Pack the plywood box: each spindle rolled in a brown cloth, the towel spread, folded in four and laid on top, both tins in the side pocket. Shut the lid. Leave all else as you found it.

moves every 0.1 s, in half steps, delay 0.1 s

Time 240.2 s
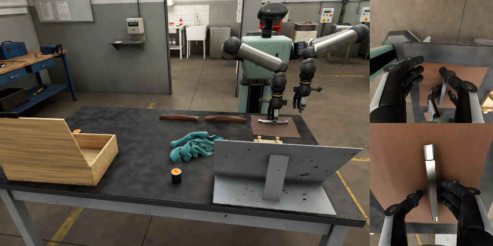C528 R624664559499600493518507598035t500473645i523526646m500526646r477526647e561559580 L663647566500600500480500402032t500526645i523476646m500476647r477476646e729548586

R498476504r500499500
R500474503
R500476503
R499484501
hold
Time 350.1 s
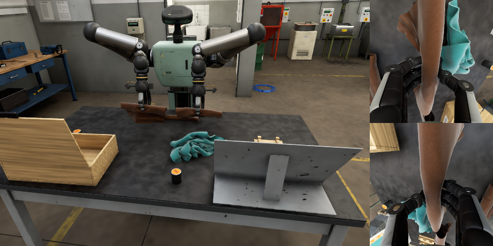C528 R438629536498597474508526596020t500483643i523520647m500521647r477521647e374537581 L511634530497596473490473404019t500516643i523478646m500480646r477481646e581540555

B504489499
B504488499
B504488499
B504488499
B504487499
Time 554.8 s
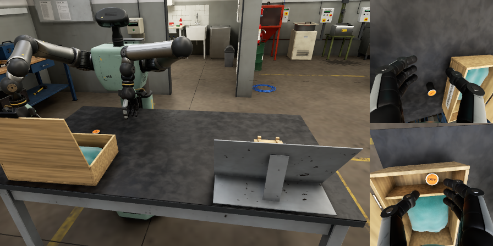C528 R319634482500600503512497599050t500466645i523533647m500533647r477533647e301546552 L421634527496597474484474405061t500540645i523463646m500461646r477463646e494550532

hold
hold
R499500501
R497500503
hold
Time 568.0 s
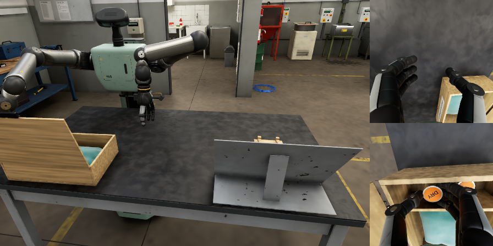C528 R316649464499600495511505599036t500475645i523519645m500529647r477518645e310560542 L446633510498599486485486402061t500540645i523463646m500461646r477463646e513547549

R498510504m500484496
R498510504
R501508504
R501508504
R500510503
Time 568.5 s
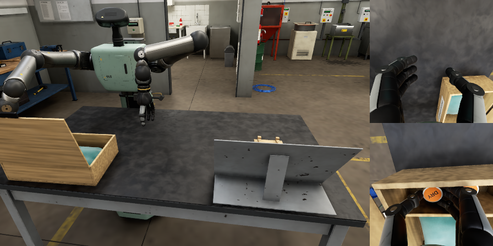C528 R316652464499600495511505599036t500475645i523519645m500529647r477518645e310562542 L446633510498599486485486402061t500540645i523463646m500461646r477463646e513547549

R498510504
R498510504
R500508503
R500498503
hold
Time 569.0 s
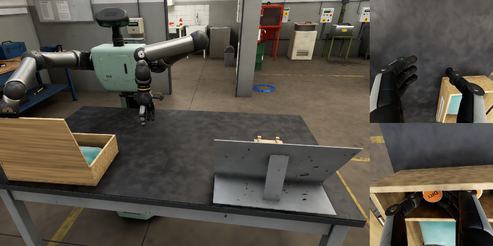C528 R316654464499600495511505599036t500475645i523518645m500529647r477518645e310563541 L446633510498599486485486402061t500540645i523463646m500461646r477463646e513547549

hold
hold
hold
hold
Rt500509498m500487497
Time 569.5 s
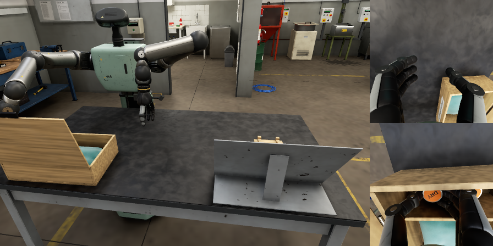C528 R316654464499600495511505599036t500475645i523518645m500529647r477518645e310563542 L446633510498599486485486402061t500540645i523463646m500461646r477463646e513547549

R498498504500502500500t500504499i500499500m500494499
Rt500499500i500501500m500501500
Rr500501500
Rt500499500i500501500m500501500r500502500
Rt500499500i500502500
R500496503t500498500i500503500m500502500r500503500
R500492503t500494500i500508501m500506500r500508501
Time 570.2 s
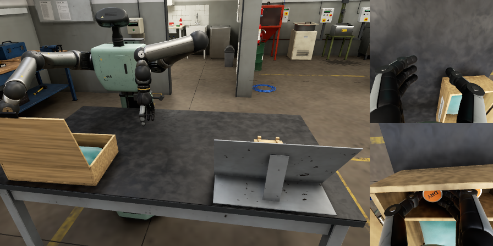C528 R316653464499600495512505599041t500473645i523520645m500531647r477520645e310563542 L446633510498599486485486402061t500540645i523463646m500461646r477463646e513547549

R501486504i500509501m500505500r500509501
R500478506i500508501m500502499r500508501
R498468504m500499500r500505501
R500460503t500499500m500497500r500503501
R500452503m500497500
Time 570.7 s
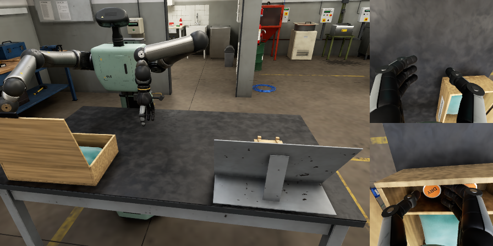C528 R316648464499600495512505599049t500467645i523529646m500534647r477529646e310560542 L446633510498599486485486402061t500540645i523463646m500461646r477463646e513547549

R498446504i500501500
R498440504r500501500
R498444504
R500464503
Rm500499500
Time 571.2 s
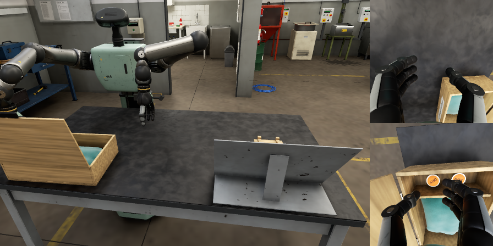C528 R316634464499600495512505599047t500467645i523530646m500532647r477531647e313553543 L446633510498599486485486402061t500540645i523463646m500461646r477463646e513547549

hold
hold
hold
hold
R508474503493500501500t500497500i500504500m500503500r500503500
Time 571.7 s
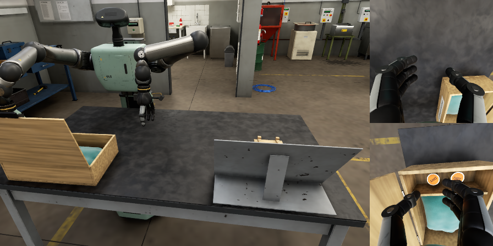C528 R317633464499600495512505599046t500467645i523530646m500531647r477531647e314553543 L446633510498599486485486402061t500540645i523463646m500461646r477463646e513547549

R517446501483500502500t500493500i500507500m500507500r500507500
R525424501474500502500t500490500i500510500m500510500r500510500
R530416500472500502500t500490500i500510500m500510500r500510500
R536414494472500502500
R540420487473500503500
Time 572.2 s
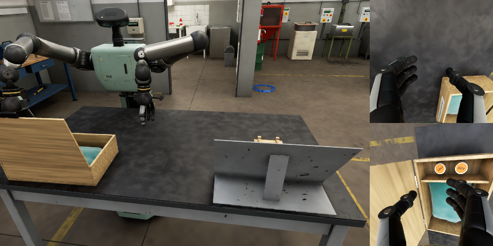C528 R323615462497596473512527596067t500458645i523541646m500542647r477541647e304542553 L446633510498599486485486402061t500540645i523463646m500461646r477463646e513547549

R547426480473500503500
R550430475474500502500
R553432472474500502500
R553434469474500502500e534476501
R552436465474500502500
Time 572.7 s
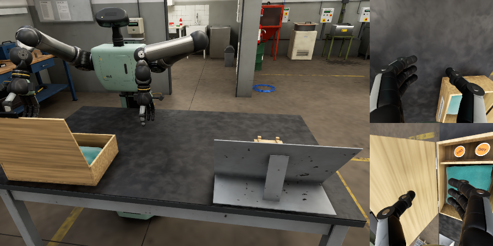C528 R337596454494587451510549586070t500456645i523543646m500543647r477543647e308534556 L446634510498599486485486402061t500540645i523463646m500461646r477463646e513547549

R549442459477500502500
R545448452477500502500
R540460449480500502500
R531468454483500502500
R524474461484500501500
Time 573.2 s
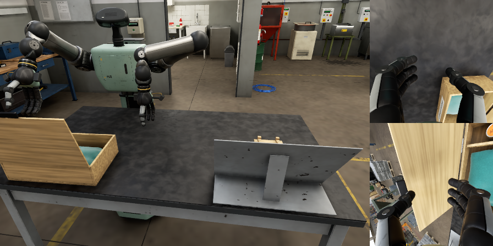C528 R349583440492576436509565576070t500456645i523543646m500543647r477543647e320533553 L446634510498599486485486402061t500540645i523463646m500461646r477463646e513547549

R515480472487500501500
R509486483492500500500
R504492493
hold
hold
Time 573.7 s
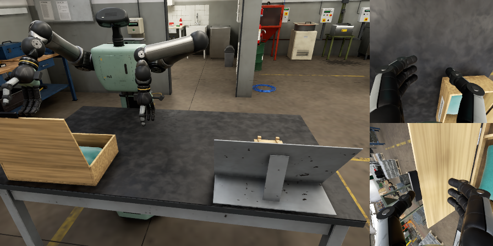C528 R352580435492572431509569572070t500456645i523543646m500543647r477543647e324534551 L446633510498599486485486402061t500540645i523463646m500461646r477463646e513547549

hold
hold
R497496494
R496496484
R497498476
R497500470
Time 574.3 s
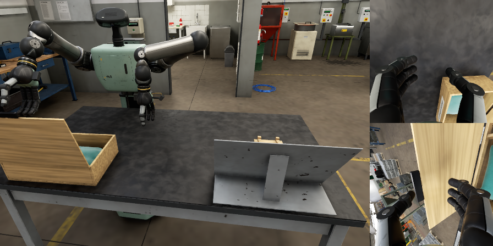C528 R352580432492572431509569572070t500456645i523543646m500543647r477543647e327535549 L446633510498599486485486402061t500540645i523463646m500461646r477463646e513547549

R495502466
R495508469
R495512474
R495518483
R496518493
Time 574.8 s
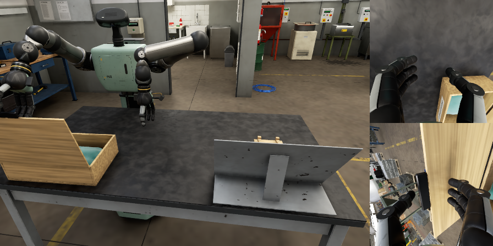C528 R351583423492572431509569572070t500456645i523543646m500543647r477543647e336542545 L446634510498599486485486402061t500540645i523463646m500461646r477463646e513547549

R497520500
R496516504
R496510504
hold
R498500504
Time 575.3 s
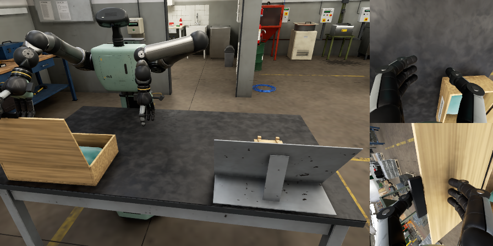C528 R351587422492572431509569572070t500456645i523543646m500543647r477543647e335543544 L446633510498599486485486402061t500540645i523463646m500461646r477463646e513547549

hold
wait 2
R497500506
Rt500503500i500496500m500497500r500497500
Rt500507500i500493500m500493500r500493500
R498498504t500510500i500490500m500490500r500490500
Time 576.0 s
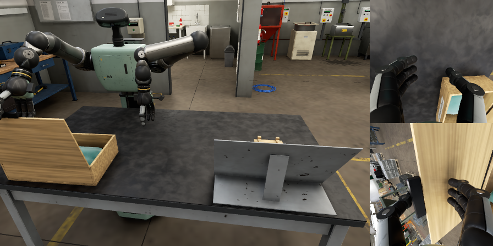C528 R351587422492572431509569572066t500458645i523540646m500541647r477540647e335543544 L446634510498599486485486402061t500540645i523463646m500461646r477463646e513547549

Rt500501500i500499500m500500499r500499500
Rt500503499i500501500m500501499r500501499
Rt500506499i500501500m500501500r500501500
Rt500509499i500497500m500497500r500497500
Rr500497500
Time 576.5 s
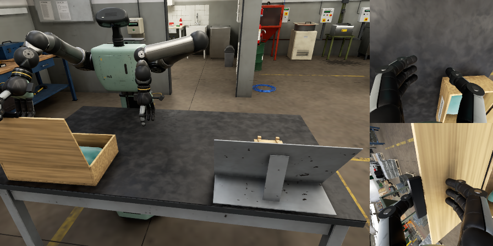C528 R351587422492572431509569572057t500463645i523537646m500537646r477537646e335543544 L446634510498599486485486402061t500540645i523463646m500461646r477463646e513547549

Rt500511498i500493499m500493499r500493499
Rt500510498i500493499m500493499r500493499
Rt500510498i500492499
Rt500509499m500494500r500494500
R498500504
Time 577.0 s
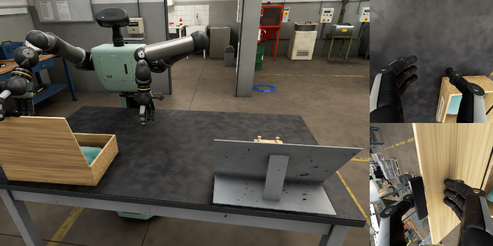C528 R351587423492573432509569572049t500467644i523534646m500533646r477533646e335543544 L446633510498599486485486402061t500540645i523463646m500461646r477463646e513547549

R498498507
R500494511496500501500
R499490517
R501486521
R502486528t500508499i500493500m500494499r500493499
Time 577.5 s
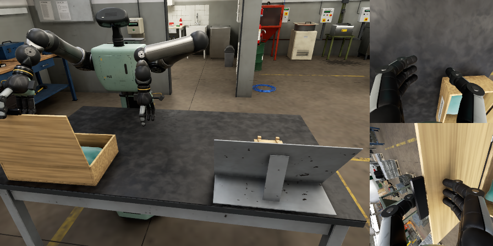C528 R351585426492572431509569572043t500471644i523531646m500531646r477531646e332540546 L446634510498599486485486402061t500540645i523463646m500461646r477463646e513547549

R502486534t500504499i500495500r500495499
R502484537497500500500t500502500r500496500
R503486538m500498500
R503488541t500497501i500502501m500502501r500502501
R503494544t500493501i500505500m500505501r500505500
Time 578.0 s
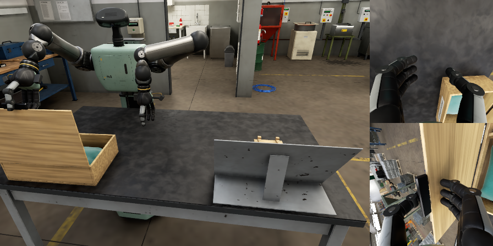C528 R353582435491571430509570571036t500474644i523527646m500527646r477527646e323535551 L446633510498599486485486402061t500540645i523463646m500461646r477463646e513547549

R503494544499500499500t500493501
R500496530i500503500r500503500e486488511
R498498513500500500500t500498500m500501500
R500498503
hold
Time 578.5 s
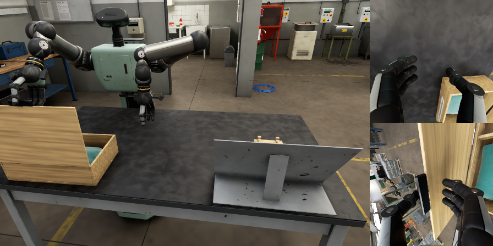C528 R353581441492571430509571570046t500467645i523531646m500531646r477531646e319532554 L446633510498599486485486402061t500540645i523463646m500461646r477463646e513547549

hold
hold
R497496514
R499496525
R500496535
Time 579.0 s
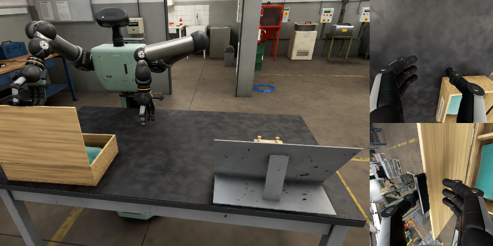C528 R353581443492571430509571570046t500467645i523531646m500531646r477531646e317531555 L446634510498599486485486402061t500540645i523463646m500461646r477463646e513547549

R501498542499500501500
R503498547
R505500553499500499500
R505504558499500499500
R505508564
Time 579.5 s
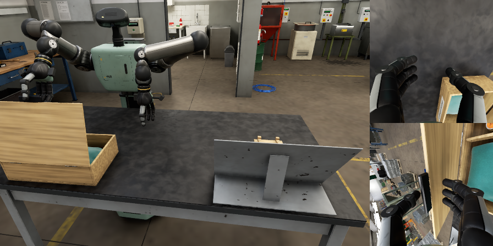C528 R355581455492570429509572569046t500467645i523531646m500531646r477531646e310528560 L446633510498599486485486402061t500540645i523463646m500461646r477463646e513547549

R506512565
R505516564500500500500e481490518
R507520562499500501500
R507522562
R505526561499500499500
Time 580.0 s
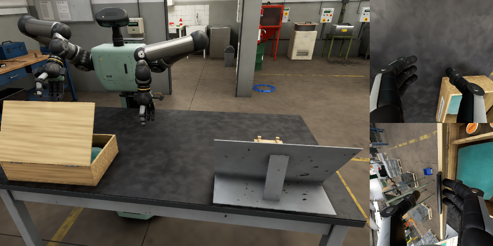C528 R357587472491569428508573568047t500467645i523531646m500531647r477531647e304526565 L446633510498599486485486402061t500540645i523463646m500461646r477463646e513547549

R505532558
R504542554
R504548548499500501500
R504548543r500499500e503504494
R503548538
